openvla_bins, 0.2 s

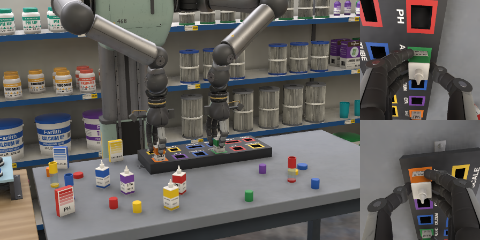R -72 96 1744, 3 97 26, -31 -24 92, 27, tips 0 -20 145, 23 15 145, 0 24 147, -23 19 146. L 139 75 1816, 2 97 25, 31 23 -92, 28, tips 0 22 145, 23 -19 147, 0 -24 147, -23 -18 146. Base. Camera 608, -3 -97 -25

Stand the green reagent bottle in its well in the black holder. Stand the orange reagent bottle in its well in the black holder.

128 134 130 128 128 128 25 128 128 128 128 128 128 128 128 128 128 128 128 128 134 130 128 128 128 25 128 128 128 128 128 128 128 128 128 128 128 128 128 128 128
